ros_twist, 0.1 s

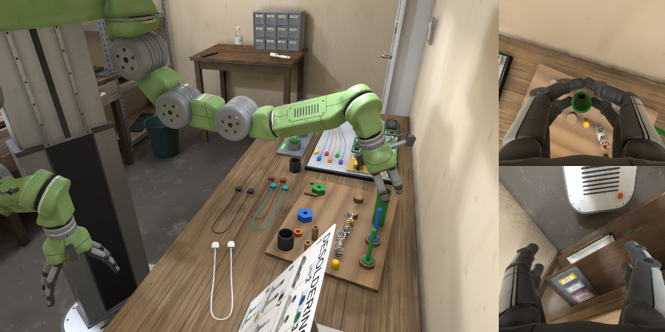R 272 -146 794, 0 0 -100, 9 100 0, 126, tips 18 -74 147, 18 74 147, -18 74 147, -18 -74 147. L 686 508 919, 32 28 -91, 65 -76 0, 0, tips 18 9 142, 18 -3 140, -18 -21 146, -18 21 146. Base. Camera 959 -232 1427, -63 58 -51, 69 72 -3

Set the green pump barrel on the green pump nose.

right_twist: {linear: {x: 0.000, y: 0.000, z: 0.000}, angular: {x: 0.00, y: 0.00, z: 0.00}}
right_gripper: {position: 0.126}
right_thumb: {thumb_x: 0.000, thumb_y: 0.000, thumb_z: 0.000}
right_index: {index_x: 0.000, index_y: 0.000, index_z: 0.000}
right_middle: {middle_x: 0.000, middle_y: 0.000, middle_z: 0.000}
right_ring: {ring_x: 0.000, ring_y: 0.000, ring_z: 0.000}
left_twist: {linear: {x: 0.004, y: -0.008, z: 0.052}, angular: {x: 0.00, y: 0.00, z: 0.00}}
left_gripper: {position: 0.011}
left_thumb: {thumb_x: 0.000, thumb_y: 0.115, thumb_z: 0.050}
left_index: {index_x: 0.000, index_y: -0.185, index_z: 0.073}
left_middle: {middle_x: 0.000, middle_y: -0.190, middle_z: 0.089}
left_ring: {ring_x: 0.000, ring_y: 0.198, ring_z: 0.088}
cmd_vel: {linear: {x: 0.000, y: 0.000}, angular: {z: 0.00}}
